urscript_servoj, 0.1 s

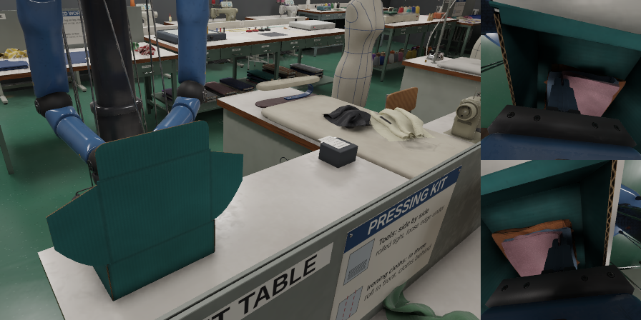R joints -7 -19 103 4 -81 -84, 322 -172 60, 6 7 -100, -100 0 -6, 3. L joints -49 0 86 1 -80 -41, 322 -67 59, 5 -9 -99, 100 1 5, 3. Torso joints 841. Base. Camera 1174 -414 724, -70 54 -46, 60 80 3
servoj([-0.1190, -0.3279, 1.8004, 0.0651, -1.4055, -1.4624]) # right
rq_move(247) # right
servoj([-0.8497, -0.0033, 1.4983, 0.0194, -1.3938, -0.7187]) # left
rq_move(247) # left
set_torso([0.841])
set_base([0.000, 0.000, 0.0000])

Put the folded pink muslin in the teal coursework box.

servoj([-0.1179, -0.3226, 1.7963, 0.0659, -1.4171, -1.4630]) # right
rq_move(251) # right
servoj([-0.8528, -0.0059, 1.5003, 0.0200, -1.3950, -0.7161]) # left
rq_move(243) # left
set_base([0.000, 0.000, -0.0001])
